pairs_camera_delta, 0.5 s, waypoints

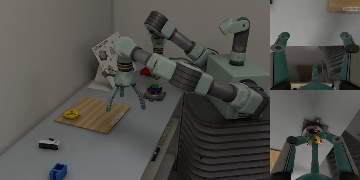R 130 -80 1917, -3 91 42, 85 24 -47, 20, tips 0 -17 146, 18 8 147, -15 9 146. L -43 53 1331, -3 91 42, -18 -42 89, 142, tips 0 82 147, 71 -41 147, -71 -41 147. Base. Camera 842, 3 -91 -42

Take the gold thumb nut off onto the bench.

R: position x=+23 y=+5 z=+109 rotation rx=-0.9 ry=+39.4 rz=+18.5 grip=-15 thumb thumb_x=+0 thumb_y=+8 thumb_z=-4 index index_x=-14 index_y=-5 index_z=-6 middle middle_x=+11 middle_y=-4 middle_z=-4 | L: position x=+0 y=+0 z=+1 | base forward=+0 left=+0 turn_left=+0.0
